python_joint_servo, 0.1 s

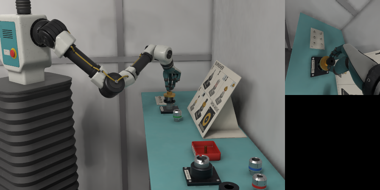R joints 27 34 91 41 -82 -9, 546 -411 130, 0 0 -100, 98 20 0, 27, tips 15 27 124, 24 69 125, 7 68 125, -10 43 56, -22 42 51. Torso joints 430. Base. Camera -884 -1444 578, 73 63 -27, 65 -76 -2
arm.servo_j([0.476, 0.597, 1.590, 0.713, -1.423, -0.165])
arm.gripper.move(0.027)
arm.move_thumb(0.015, 0.027, 0.124)
arm.move_index(0.024, 0.069, 0.125)
arm.move_middle(0.007, 0.068, 0.125)
arm.move_ring(-0.010, 0.043, 0.056)
arm.move_little(-0.022, 0.042, 0.051)
torso.move(0.430)
base.move(0.000, 0.000, 0.000)

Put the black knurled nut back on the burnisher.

arm.servo_j([0.459, 0.450, 1.642, 0.263, -1.475, 0.287])
arm.gripper.move(0.012)
arm.move_thumb(0.016, 0.034, 0.123)
arm.move_index(0.023, 0.063, 0.124)
arm.move_middle(0.007, 0.064, 0.124)
arm.move_ring(-0.010, 0.043, 0.055)
